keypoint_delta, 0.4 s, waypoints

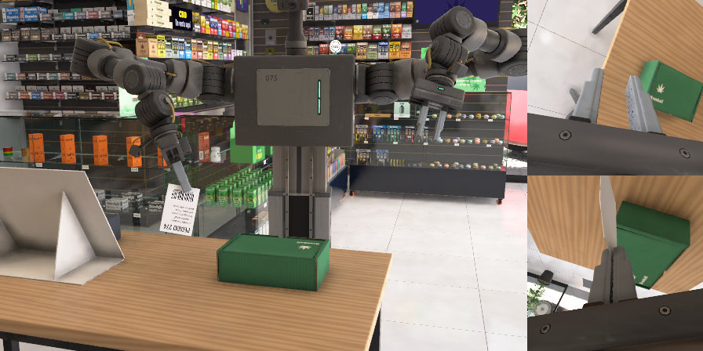R -188 276 1334, 38 88 -30, -7 35 93, 0. L 367 149 1274, -30 85 -44, -96 -27 13, 26. Base. Camera 494, 0 18 98, 100 1 0

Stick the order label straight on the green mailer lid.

R660515519496471452505472441 L500500500 B500500500
